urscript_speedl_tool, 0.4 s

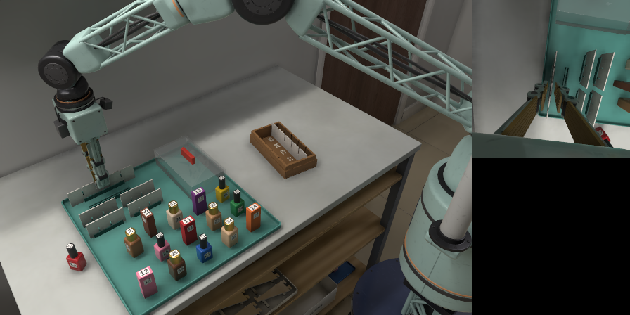R -390 766 840, 1 100 0, 61 -1 -79, 20. Base. Camera 827, -1 64 77, 100 2 0

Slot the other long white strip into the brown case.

speedl(in_tool([0.000, 0.000, 0.011, 0.00, -0.01, 0.00]), a=5)
rq_move(252)
set_base([0.000, 0.000, 0.000])
